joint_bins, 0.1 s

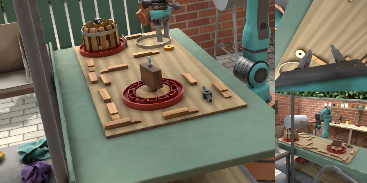R joints -31 -11 112 5 77 52, 470 267 110, -1 10 -100, 38 92 9, 63. Base. Camera 388 2087 711, 11 -90 -42, -99 -6 -12

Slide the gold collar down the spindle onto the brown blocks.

135 125 134 125 127 116 145 128 128 128
